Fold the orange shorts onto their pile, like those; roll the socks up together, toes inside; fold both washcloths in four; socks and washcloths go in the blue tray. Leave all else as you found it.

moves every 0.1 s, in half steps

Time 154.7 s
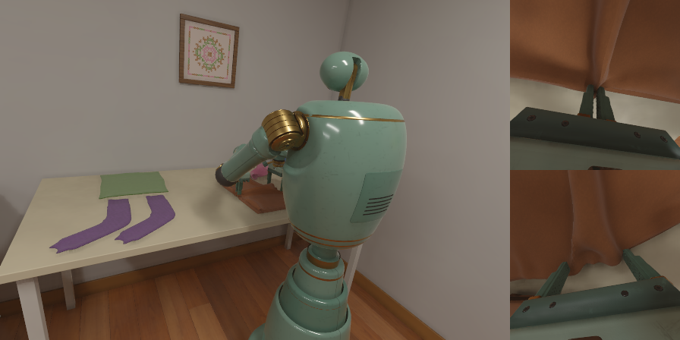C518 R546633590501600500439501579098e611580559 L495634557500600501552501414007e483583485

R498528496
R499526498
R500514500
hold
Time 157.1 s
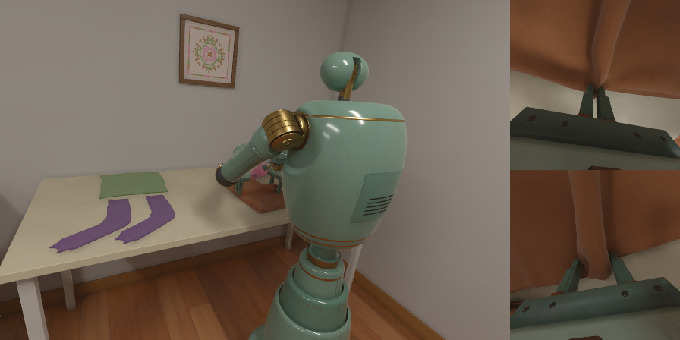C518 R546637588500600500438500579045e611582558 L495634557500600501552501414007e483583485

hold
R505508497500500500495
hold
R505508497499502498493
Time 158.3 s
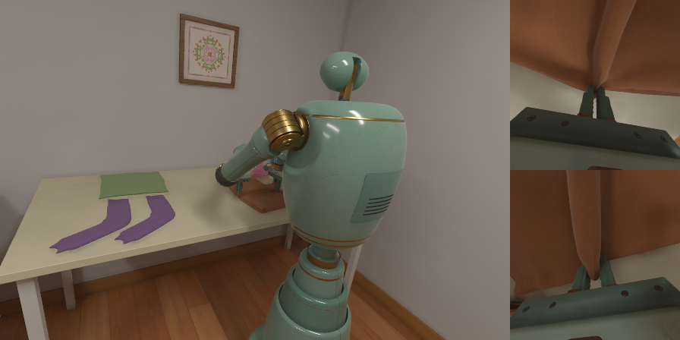C518 R547637587500600500439500579013e613583558 L495634557500600501552501414007e483583485

hold
R505508497499500498494
hold
R507508496
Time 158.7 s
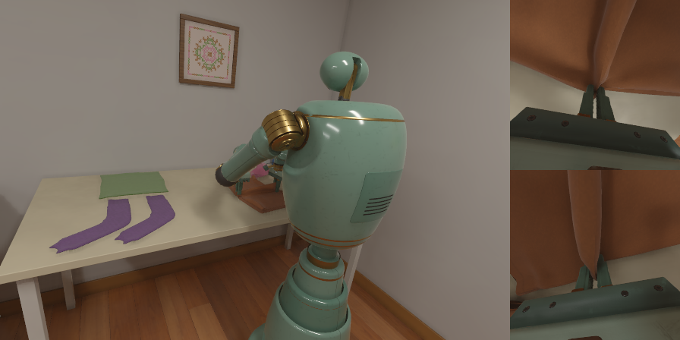C518 R547637587500600500439500579008e613583558 L495634557500600501552501414007e483583485

hold
R507508496
hold
hold
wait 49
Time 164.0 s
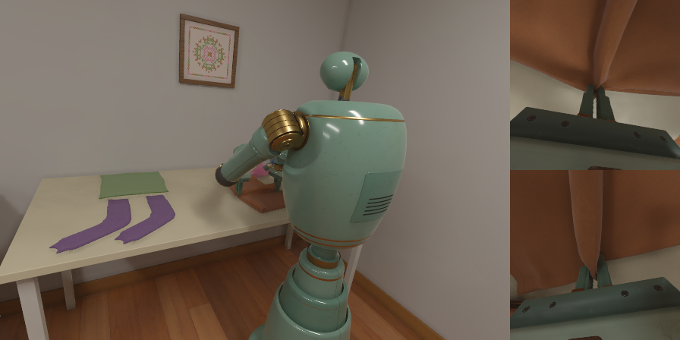C518 R547637587500600500439500579008e614583558 L495634557500600501552501414007e483583485

R505494497 L500482500
R506478499500502500500 L500464500
R504466500500504500500 L500456500
R503460501 L499456498
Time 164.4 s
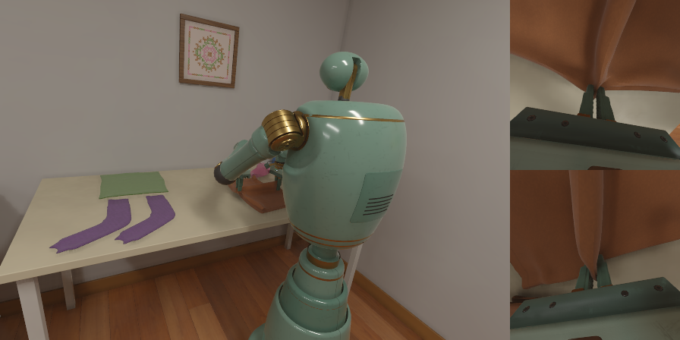C518 R548633587500600500440500580008e615582559 L495628557500600501551501414007e481581486

R502460499500504500500 L499458498e494490505
R500460500500504500500 L499458498
R503456501500504500500 L501454497
R503450501499504498500 L499450498
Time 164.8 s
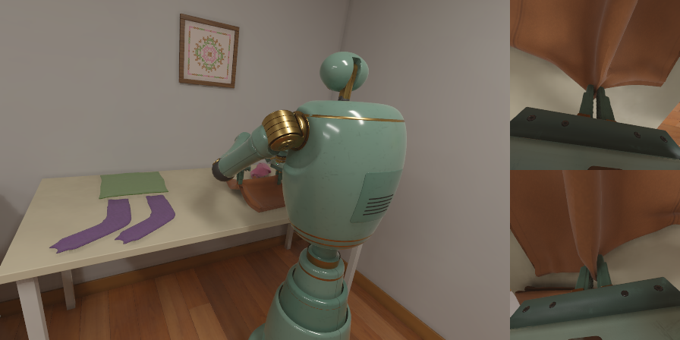C518 R548626587500600500442500581008e615579561 L495620557500600501552501414007e478578487

R502446499499504498500 L501446497
R500446500500504500500 L501446497
R501446502500504500500 L501446497
R503452501500504500500e499476516 L501452497
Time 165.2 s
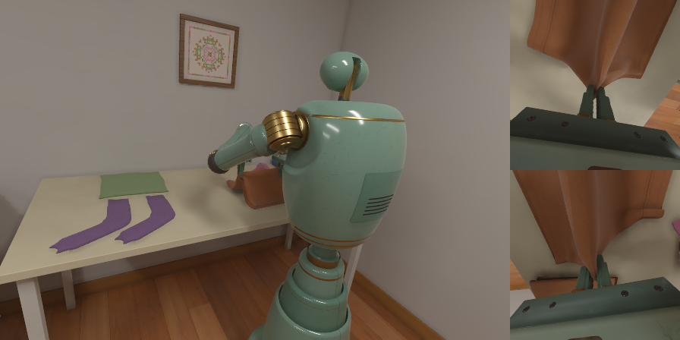C518 R548613587500600500445500583008e616574566 L495607556500600501552501414007e474571489

R502468499e500486509 L499468498
hold
hold
hold
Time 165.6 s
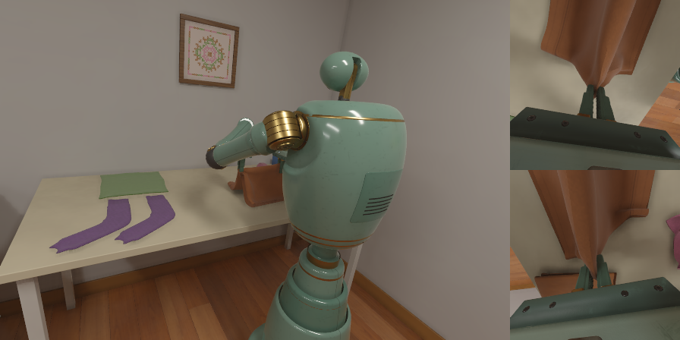C518 R549609587500600500445500584008e616572567 L495603556500600501552501414007e472568490

hold
hold
R500474500500502500500 L502474499
R500452500 L502452499e476454510
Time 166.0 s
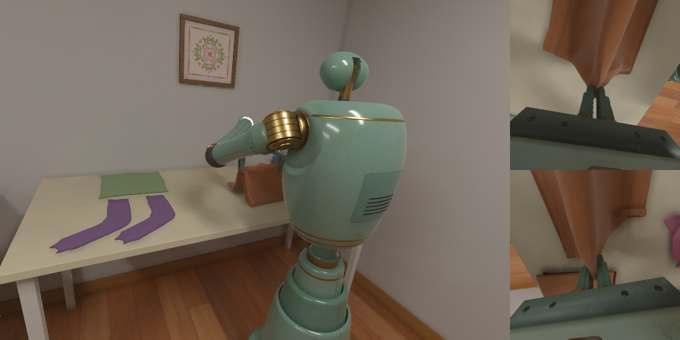C518 R548605587500600500446500584008e616570568 L495599556500600501552501414007e471566491

R502442499 L502442499
R502442499 L501442497
R500442500500502500500e504444527 L499442498
R500444500 L500442500
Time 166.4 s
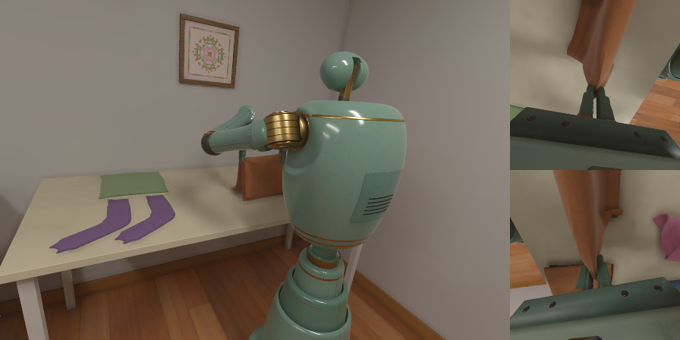C518 R548593588501600501447500585008e616560573 L495587556500600501552501414007e467555493

R502442499 L500442500
R502442499498502501500 L501444497e486440507
R500442500 L501442497
R499444498 L501442497
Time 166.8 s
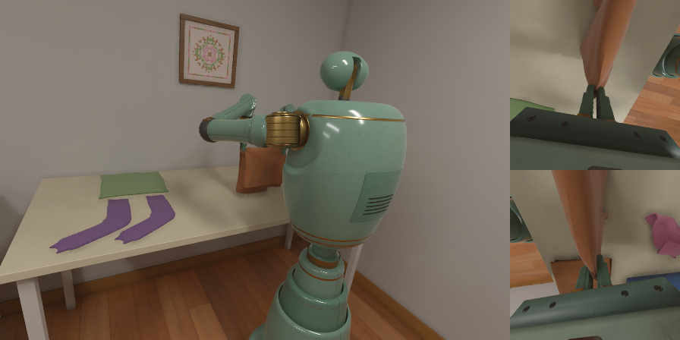C518 R548581587500600500448500585008e617550577 L495575556500600501552501414007e464543494

R501442497499502498500e501438515 L502442499498502501500
R502442499e502438513 L500444500e495438504
R501442502500502500500 L502442499
R500446500 L501444497
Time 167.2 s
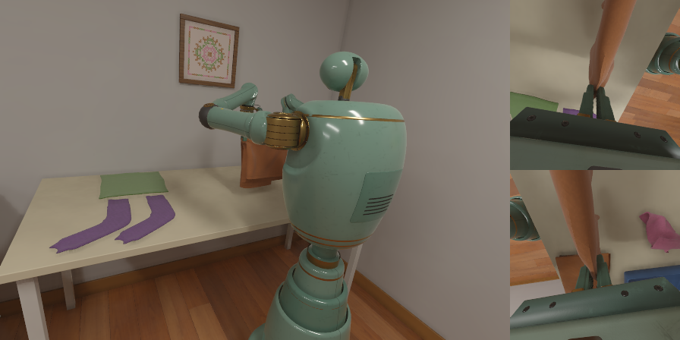C518 R548569588501600500449500586008e617537580 L495562556500600500551500414007e463530495

R501466497 L501466497
hold
L500498500
hold
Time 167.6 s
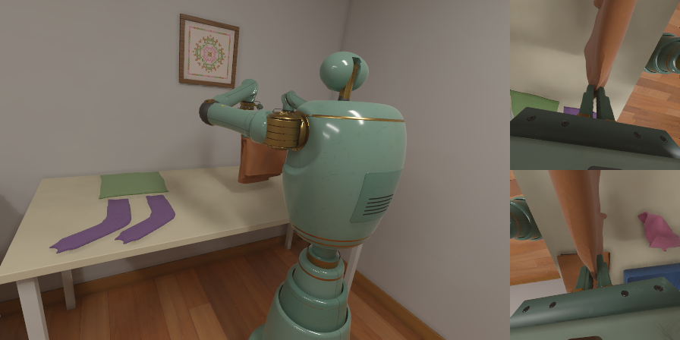C518 R548566588501600500449500586008e617534580 L495560556500600500551500414007e463527495

hold
hold
R501496497 L501498497
hold
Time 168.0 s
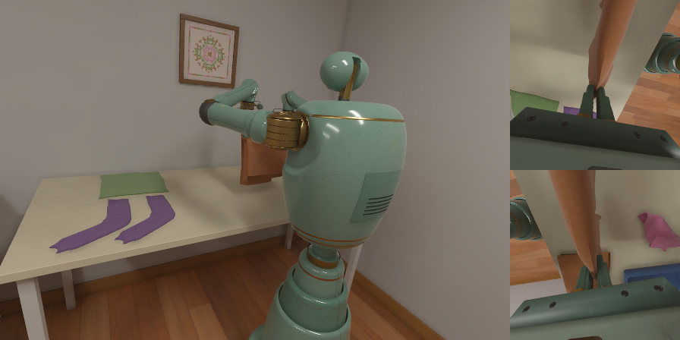C518 R548566587501600500449500586008e617534580 L495560556500600500551500414007e463527495

hold
L501498497
hold
hold
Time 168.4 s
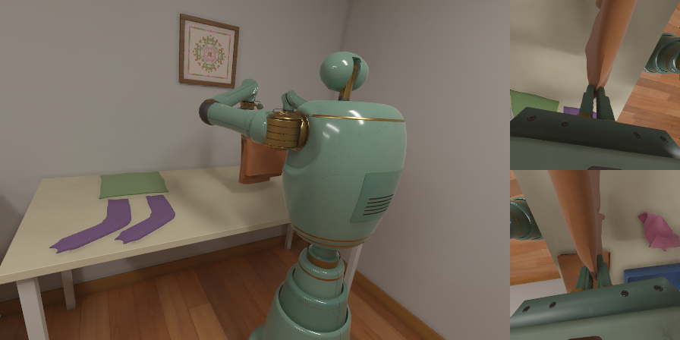C518 R548566587501600500449500586008e617533580 L495560556500600500551500414007e463527495

hold
hold
hold
hold
